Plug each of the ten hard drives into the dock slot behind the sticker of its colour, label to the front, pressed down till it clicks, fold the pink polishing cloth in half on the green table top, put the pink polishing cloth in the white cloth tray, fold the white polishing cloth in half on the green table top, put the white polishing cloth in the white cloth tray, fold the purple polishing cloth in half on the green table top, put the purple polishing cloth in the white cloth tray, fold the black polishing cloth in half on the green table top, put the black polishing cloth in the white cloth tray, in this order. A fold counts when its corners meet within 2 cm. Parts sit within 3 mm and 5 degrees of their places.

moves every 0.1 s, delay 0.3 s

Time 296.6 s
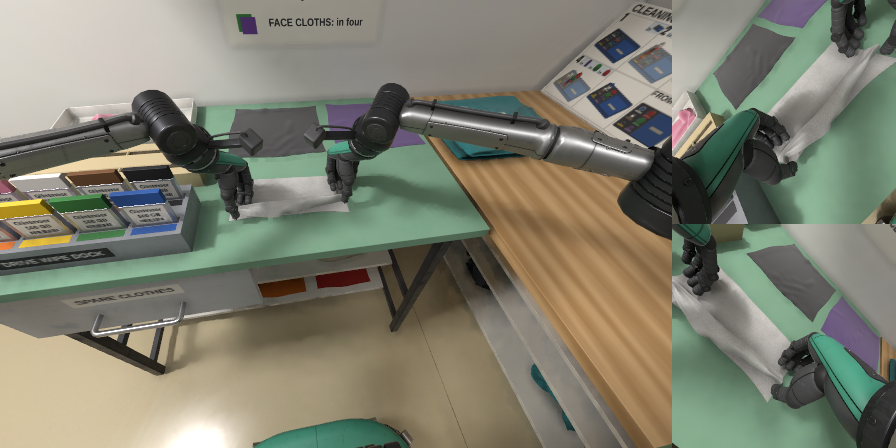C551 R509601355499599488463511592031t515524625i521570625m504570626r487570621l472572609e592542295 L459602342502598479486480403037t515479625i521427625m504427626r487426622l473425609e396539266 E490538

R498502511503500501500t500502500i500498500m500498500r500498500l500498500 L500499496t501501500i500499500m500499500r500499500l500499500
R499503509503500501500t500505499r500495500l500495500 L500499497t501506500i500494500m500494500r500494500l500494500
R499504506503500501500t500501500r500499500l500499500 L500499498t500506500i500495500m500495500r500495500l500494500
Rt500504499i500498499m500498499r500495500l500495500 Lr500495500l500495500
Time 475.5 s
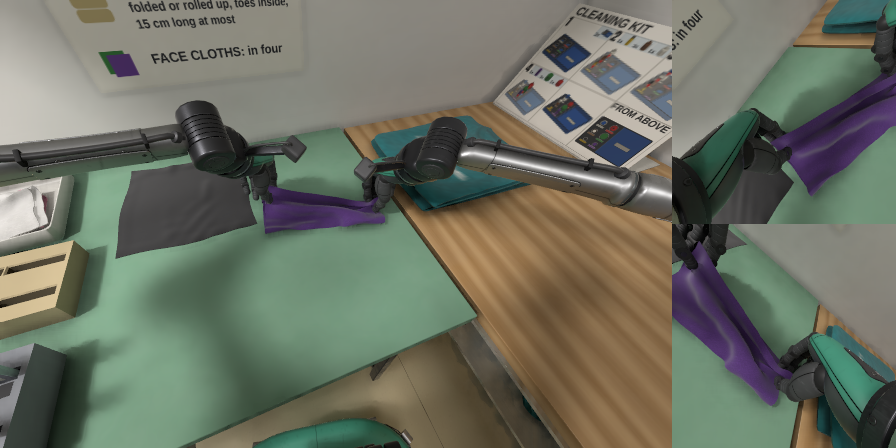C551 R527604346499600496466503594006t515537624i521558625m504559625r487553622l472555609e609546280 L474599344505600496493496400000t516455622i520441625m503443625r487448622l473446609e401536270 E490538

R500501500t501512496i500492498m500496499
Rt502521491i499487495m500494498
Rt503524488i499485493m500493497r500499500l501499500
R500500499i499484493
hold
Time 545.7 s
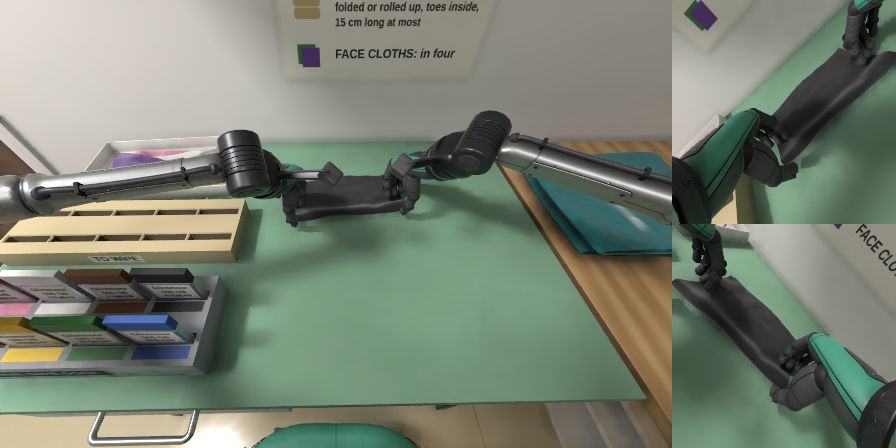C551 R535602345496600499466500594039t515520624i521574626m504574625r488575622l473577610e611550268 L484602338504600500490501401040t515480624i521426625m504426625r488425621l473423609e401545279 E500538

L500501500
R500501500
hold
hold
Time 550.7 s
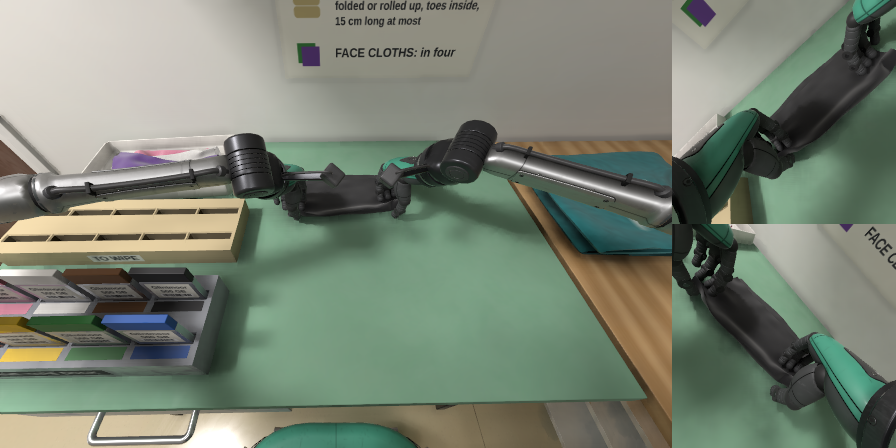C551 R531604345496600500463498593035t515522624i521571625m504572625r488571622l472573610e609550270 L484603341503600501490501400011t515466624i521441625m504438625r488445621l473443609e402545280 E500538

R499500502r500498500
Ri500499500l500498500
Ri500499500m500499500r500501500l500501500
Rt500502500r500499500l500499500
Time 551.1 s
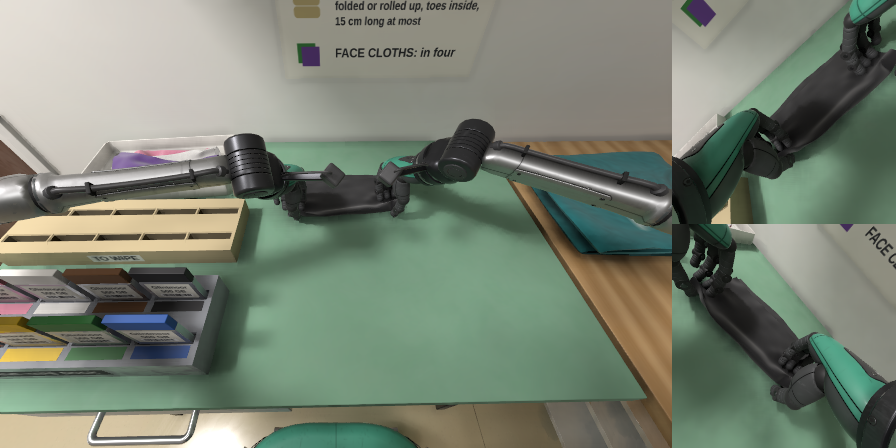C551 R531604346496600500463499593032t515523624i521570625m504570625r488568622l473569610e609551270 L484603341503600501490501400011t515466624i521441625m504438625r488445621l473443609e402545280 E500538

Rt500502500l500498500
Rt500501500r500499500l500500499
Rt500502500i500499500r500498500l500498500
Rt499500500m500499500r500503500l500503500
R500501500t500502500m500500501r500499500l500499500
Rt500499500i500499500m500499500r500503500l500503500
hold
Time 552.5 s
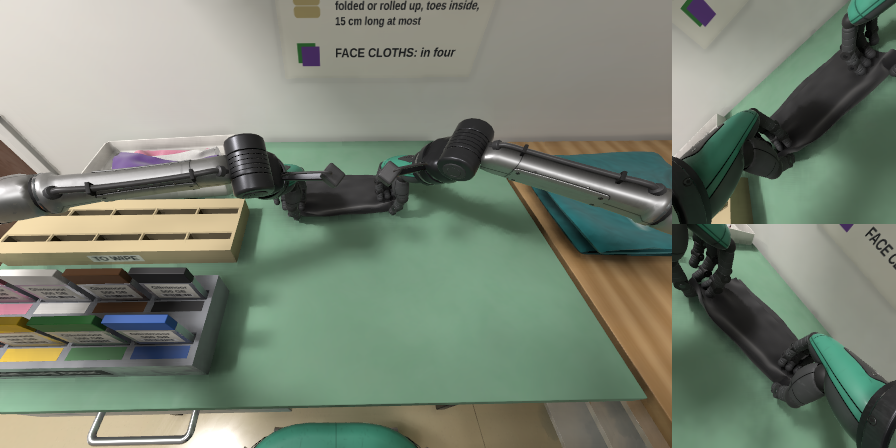C551 R530604346496600500463498593027t515526624i521568625m504568625r488568622l472570609e608551270 L484603341503600501490501400011t515466624i521441625m504438625r488445621l473443609e402545280 E500538

R499501502i500499500m500499500r500499500l500499500
R499501502t500503499r500498500l500498500
Rm500499500
Rr500498500
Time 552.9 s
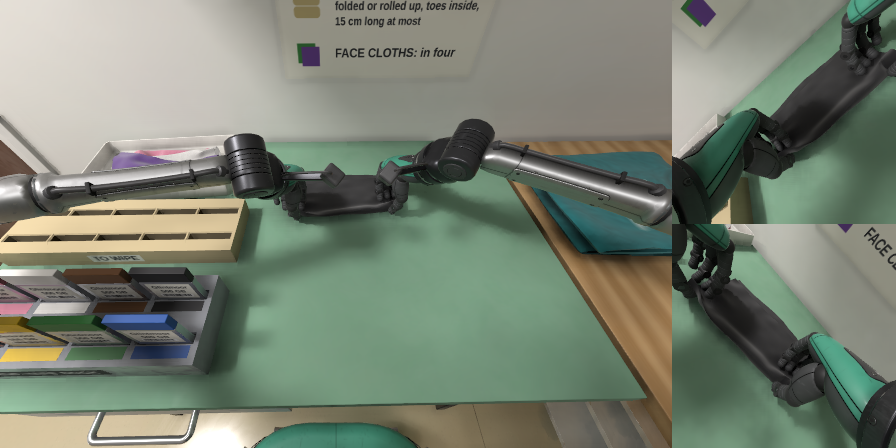C551 R530604347496600501463498593023t515527624i521566625m504566625r488564621l472566609e608551271 L484603341503600501490501400011t515466624i521441625m504438625r488445621l473443609e402545280 E500538

R500501501
hold
hold
hold
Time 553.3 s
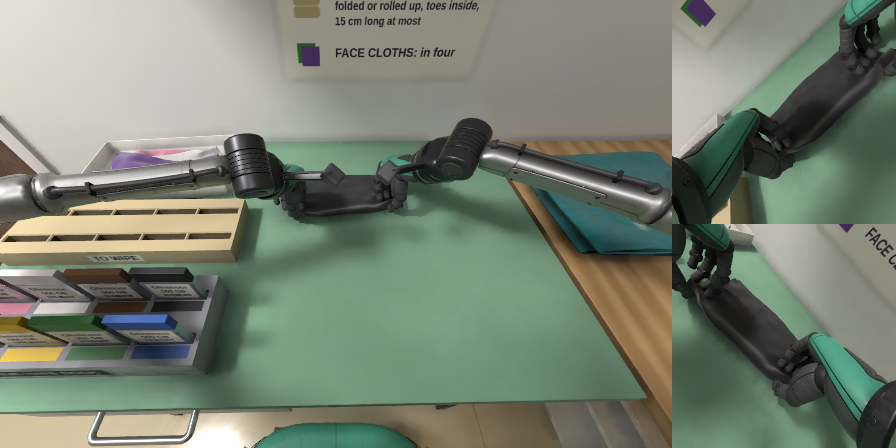C551 R530604347496600501463498593020t515530623i521566625m504565624r488561622l472564609e608551271 L484603341503600501490501400011t515466624i521441625m504438625r488445621l473443609e402545280 E500538

R501501499r500501500 L500501500
R501500497t500498501i500502501m500503501r500504500l500503500 L500500501t500499500i500501500m500503500r500496500l500496500
R502501496t500495501i500503500m500504501r500507500l500507500 Lt500497500i500502500m500501500r499500500l500500501
R502501496499500500500t500495501i500503500m500504501r500507500l500507500 L500500501t500492498i499504499m500502499r500501500l500501500
Rt500496500 Lt501489497i499506498m500503499r500503500l500503500
Rt500497500 Lt500493498i500504499l500502500
Lt500498499i500502499m500501500
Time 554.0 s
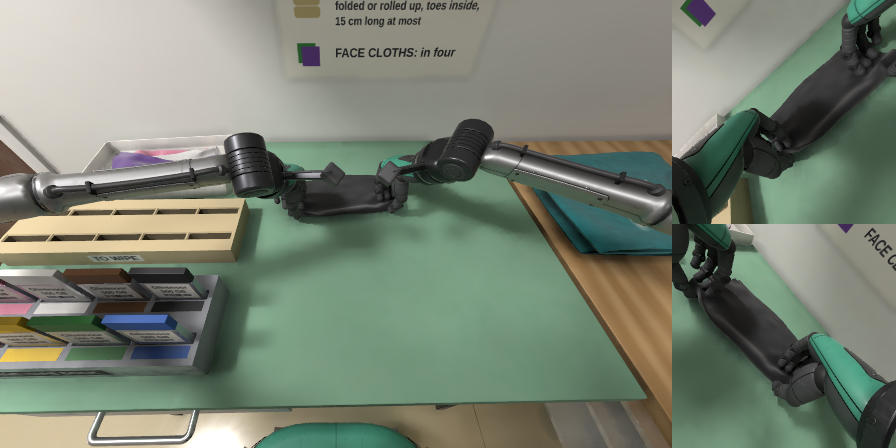C551 R530604346496600501463498593025t515528624i521568625m504568625r488567622l472569609e609551270 L484603341503600501490501400008t516464624i521442625m504440625r487444621l472441610e402545280 E500538

Lt501491497i500506498m500502500r500501500l500501500
Lt502481492i499512496m500505498
Lt503476488i499515494m500507497
Lt503476488r500501500l500501500
Li499516493m500506497l500502500
Lt503475488r500502500
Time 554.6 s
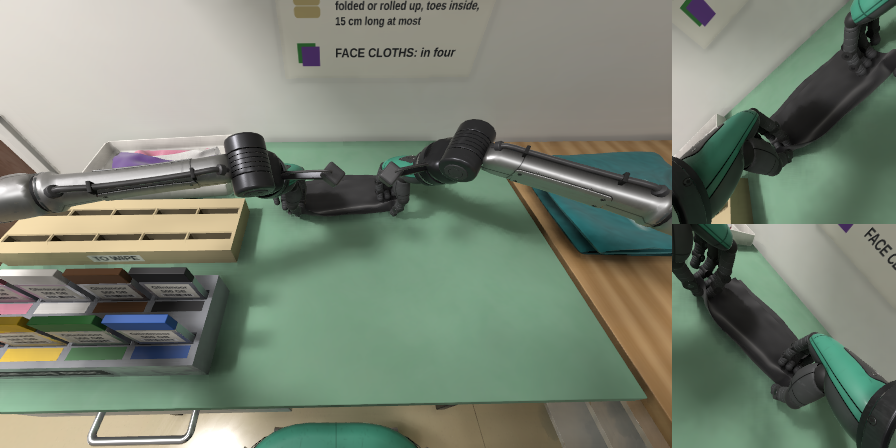C551 R531604346496600500463498593030t515524624i521569625m504570625r488570622l472571609e609551270 L484603341503600501490501400000t516458623i521444625m504443624r487447621l472445610e402545280 E500538

Li499517493m501506498
hold
Lm501507498
Lt503475487i499518493m500507497l500501500
hold
Lt502474487r500501500
Lt502474487
Ll500501500
Rm500499500 Lm501507497
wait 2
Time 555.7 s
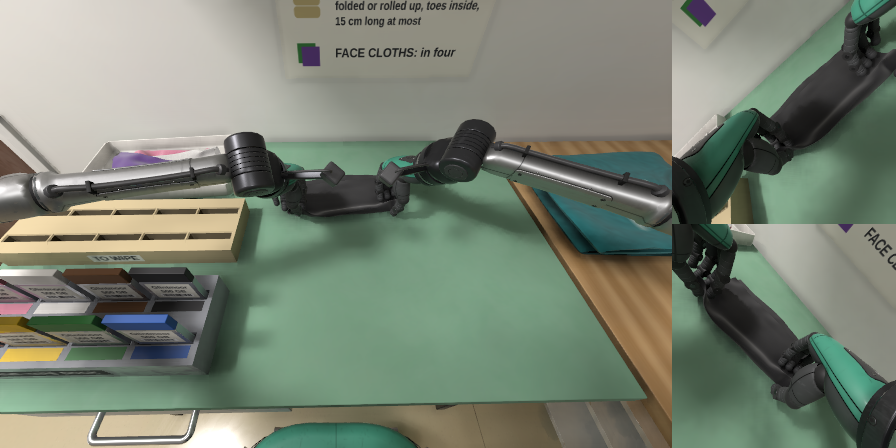C551 R531604346496600500463498593030t515524624i521569625m504570625r488570622l472571609e609551270 L484603341503600501490501400000t517458623i523444626m504445624r487449621l472448610e402545280 E500538

Lt502473487i497518492
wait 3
L500498500t502480491i500515494m500505498
L500494500t501485494i500512496m500504499
L500490501t501489496i500510497m500503499
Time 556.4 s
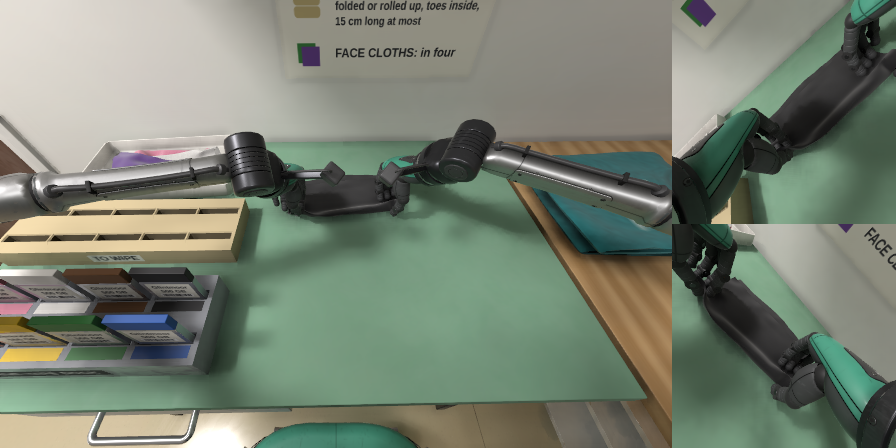C551 R531604346496600500463498593031t515524624i521570625m504570625r488570622l472571609e609551270 L484603341504600501490501400000t516458623i520443626m504445624r487449621l472448609e402545280 E500538

Rm499499500 L501486502t500491497i500509497m500502499r500501500
L501484504t500493497i500508497
L502483505t500494498i500507498l500501500
L502483506t499495498i499506498m500501499
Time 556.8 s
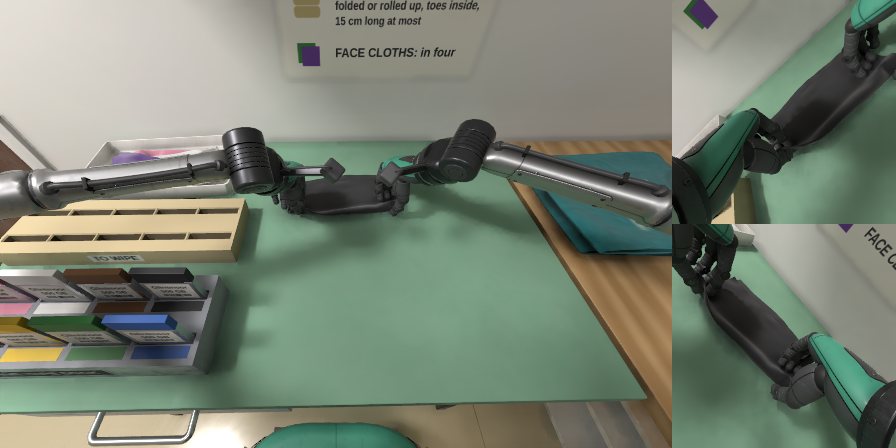C551 R531604346496600500463498593031t515524624i521569625m504570625r488570622l472571609e609551270 L484600341504600501490501400000t516458624i521444626m504445625r487450621l472448609e402543280 E500538

L503483506t499495499m500501500
Rm501500500 L502485506t499496499i499505498
L502488505
L501493503
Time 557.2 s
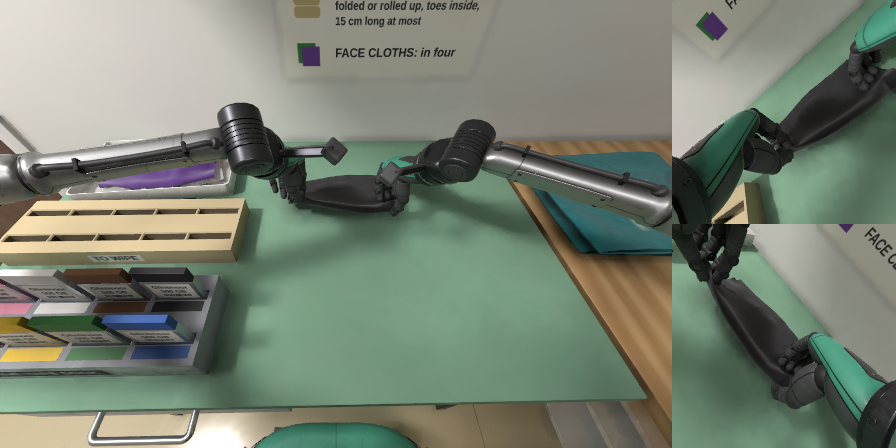C551 R531604346496600500463498593030t515524624i521570625m503569625r488570622l472571609e609551270 L485593343503600501490501400000t516459624i521445626m504444625r487450621l472449609e403541282 E500538

Lt500496499i500504499
Rt499500500m500499501
hold
hold
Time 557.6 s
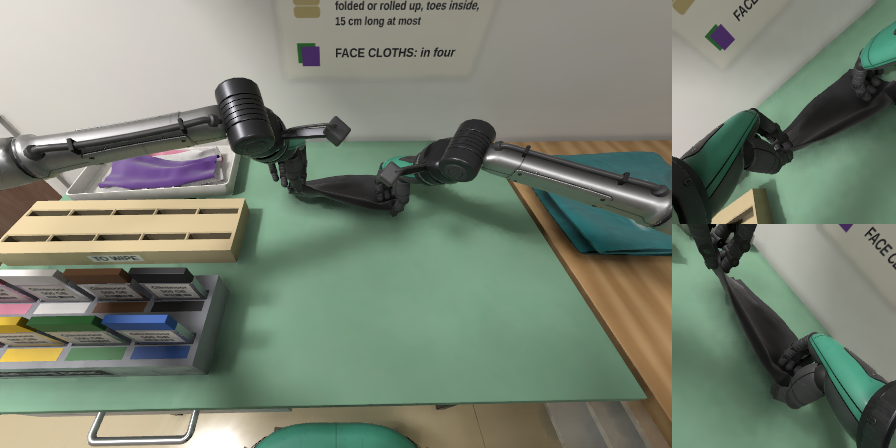C551 R531604346496600500463498593030t515524624i521570625m504569625r488570622l472571609e609551270 L486590345503600501490501400000t515459624i521445626m504444625r487450621l472449609e404540282 E500538

Lr500501500
L500500501
hold
hold
Rm499500500 L500500500
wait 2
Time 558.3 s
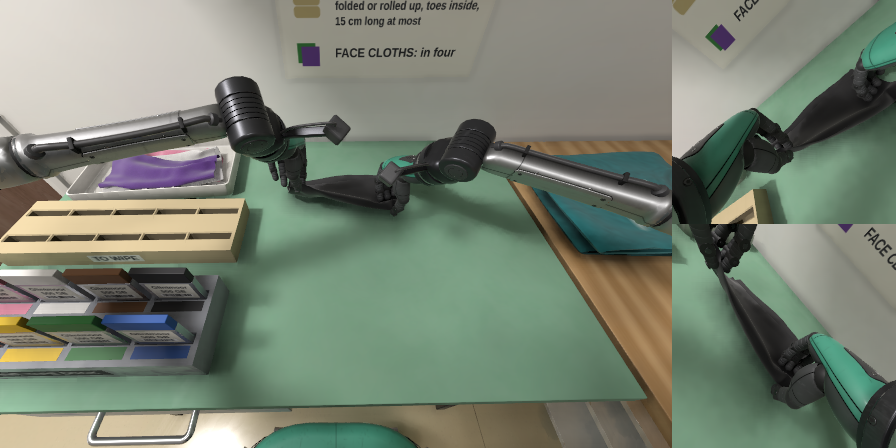C551 R531604346496600500463498593030t515524624i521570625m504569625r488570622l472571609e609551270 L486590345503600501490501400000t515459624i521445626m504444625r487451621l472449609e404540282 E500538

R500501499498505502500t500499500i500501500m500502500r500501500l500502500
R500501499497510505500
R499501500497512508500r500501500
R499501500499512509500m501500501
R499501500500512509500e504502495
R499501499500511508500t501502500i500498500m501499501r500498500l500498500
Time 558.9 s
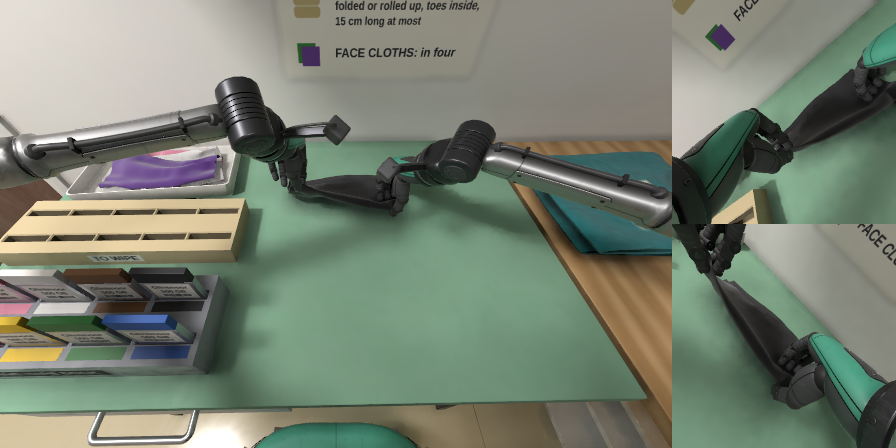C551 R530604345490599499473498596032t514523624i521570625m503571625r487571622l472573609e609552269 L486590345503600501490501400000t515459624i521445626m504444625r487451621l472449609e404540282 E500538

R499502500500507506500t501503500m500501500r500494500l500494500
R499502501501503503500m499500500
R499502502t500499500m500499500r500496500l500498500
Rt500501500i500499500r500499500l500498500
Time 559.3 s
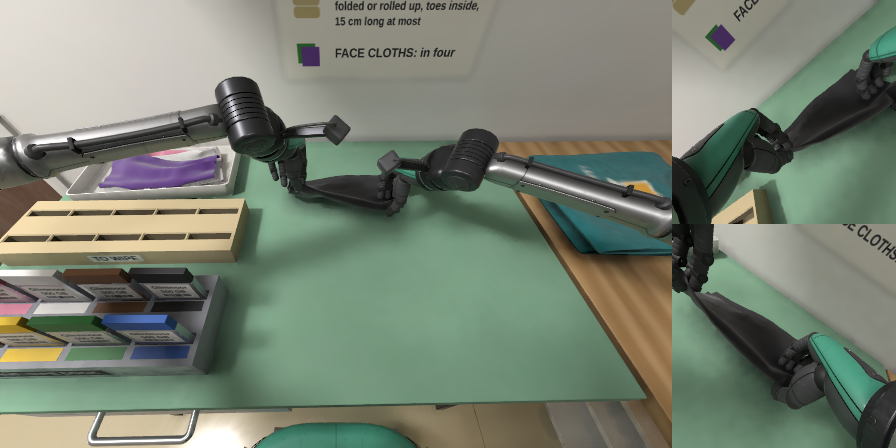C551 R530604346479598502487495599030t515525624i521569625m504570625r488570622l472571609e610553268 L486590345503600501490501400000t515459624i521445626m504444625r487451621l472449609e404540282 E500538

R499502501500500500500t500502500r500499500
R499502501i500499500
R499502501i500498500m500499500l501498500
Rt500502500
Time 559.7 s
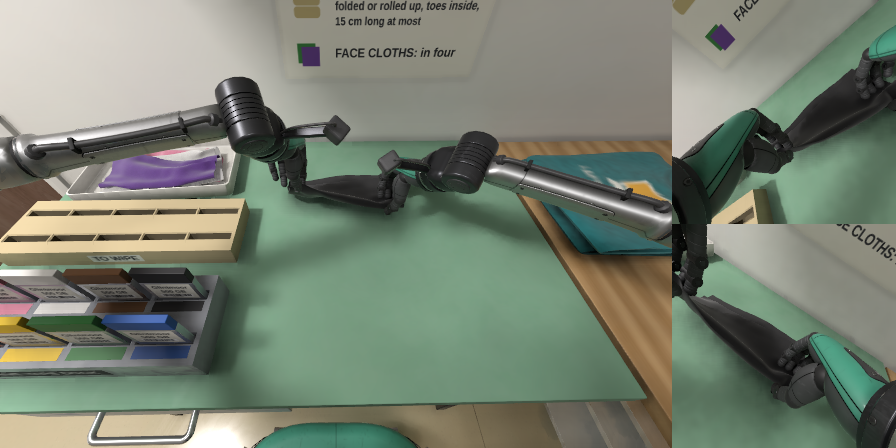C551 R529604347479598504488494599027t515526624i521568625m504569625r488567621l472567609e610553268 L486590345503600501490501400000t515459624i521445626m504444625r487451621l472449609e404540282 E500538

Rm500499500l500498500
hold
Rt500503499i500498499m500499500l500499500
Rt500504499m500498500l500499500
R499501501
R499501501499500500500
R499501502499500498500
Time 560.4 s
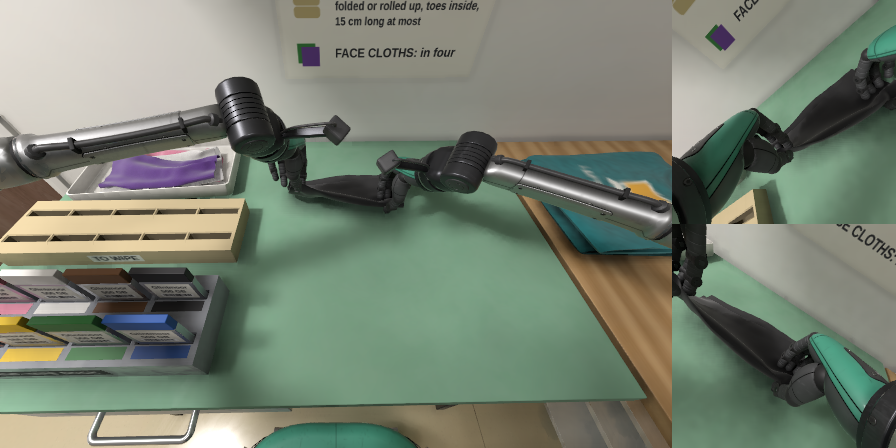C551 R529604347479598504488494599022t515529624i521565625m504567625r488566621l472564609e610553268 L486590345503600501490501400000t515459624i521445626m504444625r487451621l472449609e404540282 E500538

R499501502498500498500r500501500
R499501502498500498500
hold
R499501501
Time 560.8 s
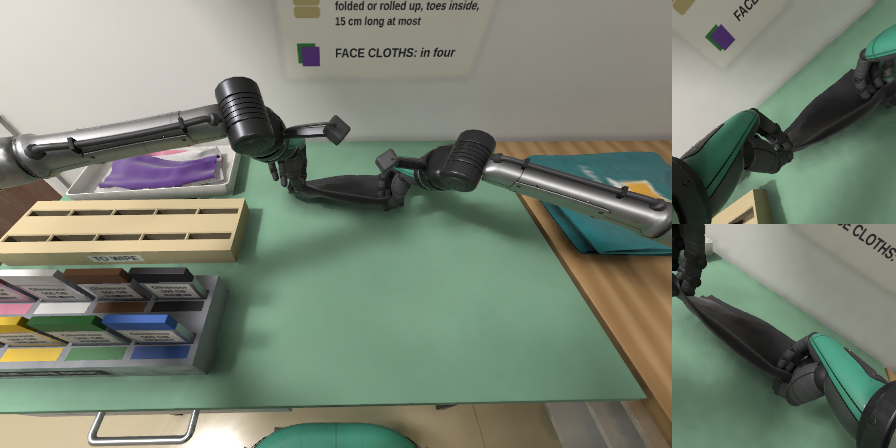C551 R529604348481598503488495599018t516531623i521564624m504565625r488565621l472563609e609553269 L486590345503600501490501400000t515459624i521445626m504444625r487451621l472449609e404540282 E500538

Rl500499500
hold
Ri500499501
hold
R500500500500500499500t500503500i500498500m500500501
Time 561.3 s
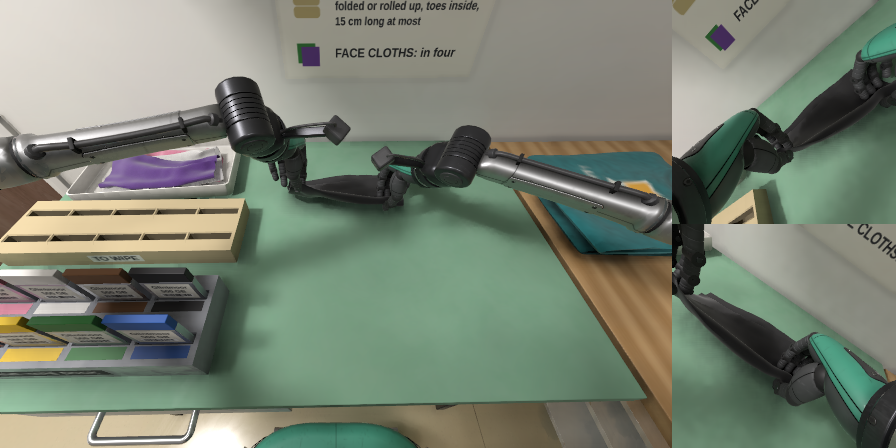C551 R529604348482598502488496599018t516531623i521564625m504564624r488565621l472563609e608553270 L486590345503600501490501400000t515459624i521445626m504444625r487451621l472449609e404540282 E500538

R500501500502500499500t500507498i500496498m500499500l500499500
R499501500505500499500t500508498i500495499m500498500
R499501500506500499500t500506498m500498500
R499500501506500498500i500498500
R499500501506501498500t500503500i500498500m500499500l500499500
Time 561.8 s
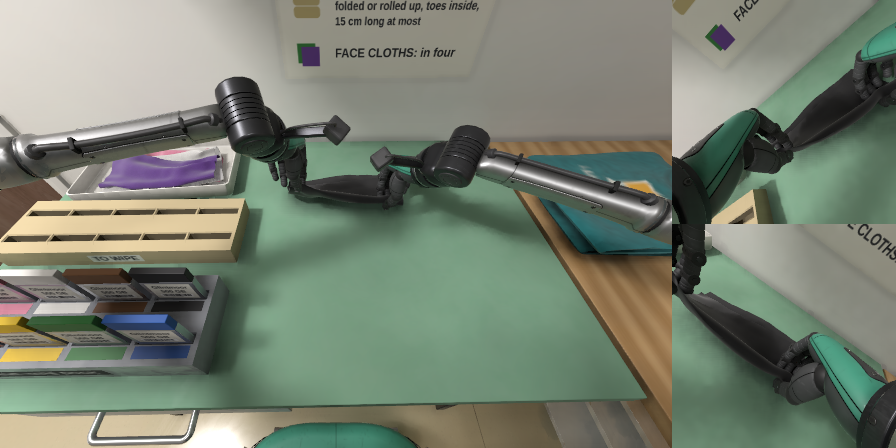C551 R529604348483598505488493599009t516537622i521560624m504563624r488565621l472562609e608553269 L486590345503600501490501400000t515459624i521445626m504444625r487451621l472449609e404540282 E500538

R499500501506501499500m500499500l500498500
R499500501505500499500
Rt500502499i500498499m500498500l500498500
Rt500503499i500497499m500498500l500498500
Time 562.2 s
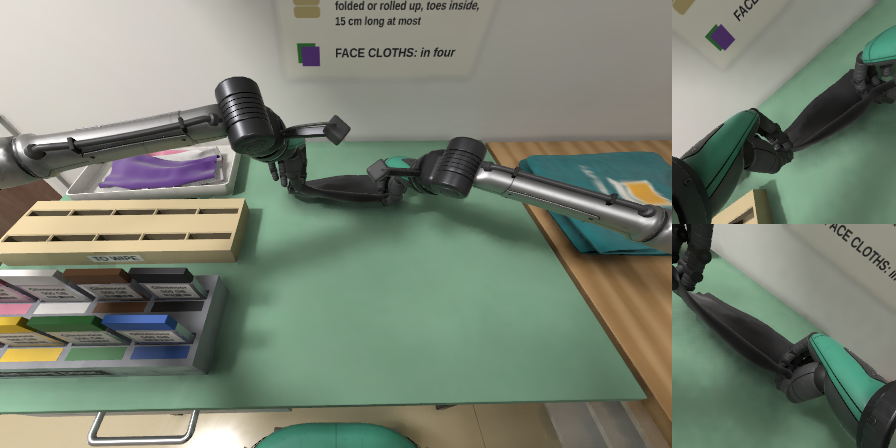C551 R529604349486598513489485598003t516541622i521558624m504561624r488566621l472561609e609555268 L486590345503600501490501400000t515459624i521445626m504444625r487451621l472449609e404540282 E500538

hold
hold
R500499500t501507498i500495499m500498500r500499500
R500498501t501508497m500497499
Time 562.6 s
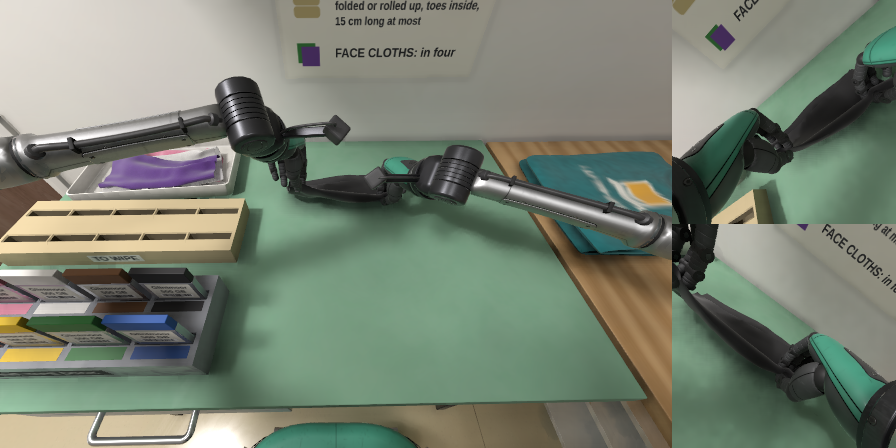C551 R529604349486598515489483598002t516541622i521557624m504559624r488566621l472558609e609555268 L486590345503600501490501400000t515459624i521445626m504444625r487451621l472449609e404540282 E500538

R500497501t501508497i499494498l501499500
R500497501t501508497m500497499r500499500
hold
Rl500499500
Ri500493498r500499500
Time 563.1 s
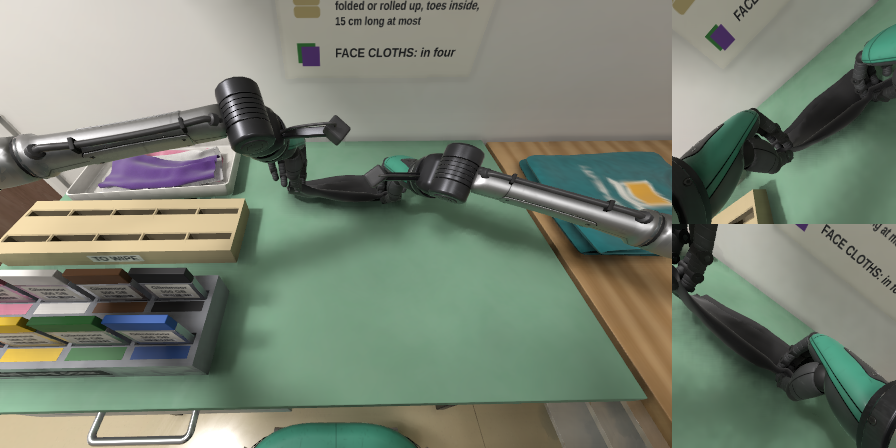C551 R529603349486598515488483598000t516542622i520557625m504558624r488565621l473557609e609555269 L486590345503600501490501400000t515459624i521445626m504444625r487451621l472449609e404540282 E500538

Rt501509497
hold
Rm500497499r500499500
Rl500499500
Ri500492497
hold
R501497500498498500500r500499500
R502494501496495500500t501510496
R503489502495494499500m500497499
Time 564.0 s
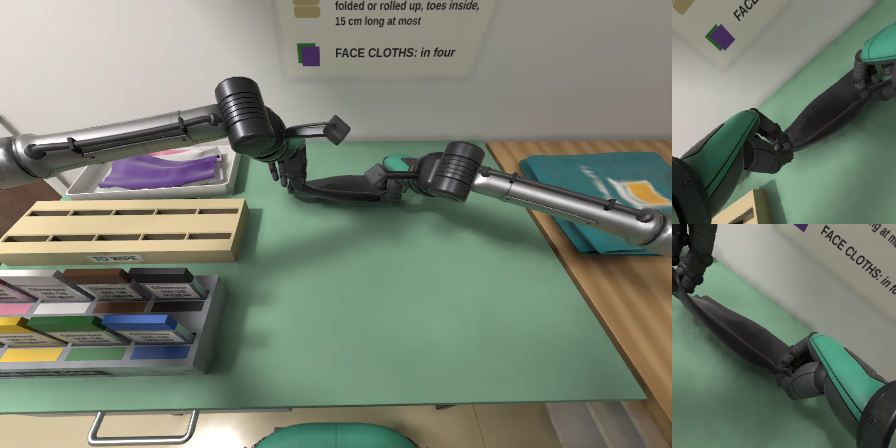C551 R529603350486598515489483598000t516542622i521557625m504558624r488563621l472555609e609555269 L486590345503600501490501400000t515459624i521445626m504444625r487451621l472449609e404540282 E500538

R503485502496494499500
R503482502496494499500r500499500
R502482501495494499500
R502482501495494499500e499487505
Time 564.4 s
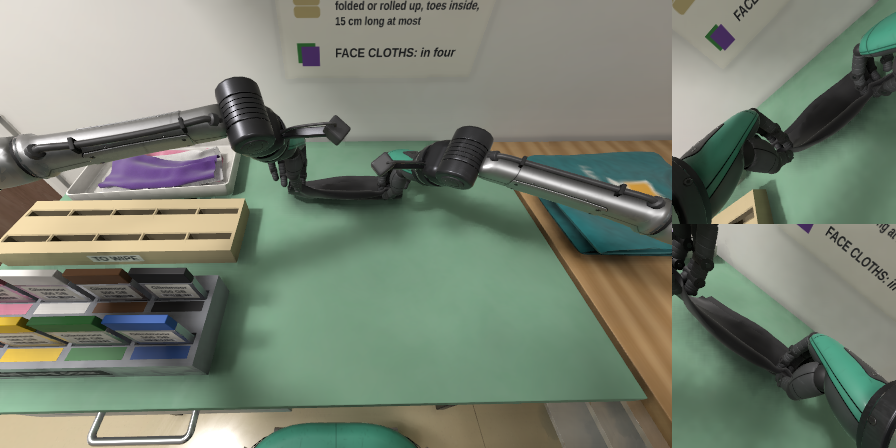C551 R530599350486599509481489598000t516543622i521557625m504557624r488562621l473555609e609551269 L486590345503600501490501400000t515459624i521445626m504444625r487451621l472449609e404540282 E500538

R501484502495494499500
R501487502496495499500
R500491501496495499500
hold
